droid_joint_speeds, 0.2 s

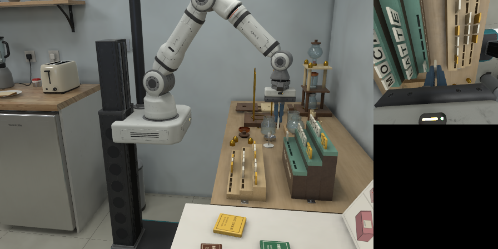R joints 14 29 105 0 46 -105, 563 -130 191, 0 0 -100, -100 0 0, 5. Torso joints 541. Base. Camera 445 -1396 577, -18 93 -31, 98 18 -3

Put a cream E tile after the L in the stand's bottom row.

[0.01, 0.31, -0.46, 0.00, 0.14, -0.01, 1.00, 0.000, 0.000, 0.000, 0.00]
